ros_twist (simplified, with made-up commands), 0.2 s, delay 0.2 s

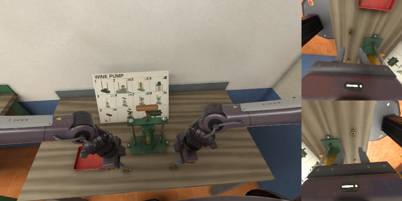R 328 -167 141, 3 26 -96, -99 11 0, 42. L 354 65 141, -2 -26 -97, 99 -11 0, 42. Base. Head -10 50. Camera 131 -15 782, 63 -12 -77, -18 -98 0

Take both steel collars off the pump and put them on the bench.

right_twist: {linear: {x: 0.046, y: 0.013, z: 0.238}, angular: {x: 0.00, y: 0.00, z: 0.00}}
right_gripper: {position: 0.042}
left_twist: {linear: {x: 0.041, y: -0.022, z: 0.235}, angular: {x: 0.00, y: 0.00, z: 0.00}}
left_gripper: {position: 0.042}
cmd_vel: {linear: {x: 0.000, y: 0.000}, angular: {z: 0.00}}
head: {pan: 0.00, tilt: 0.00}
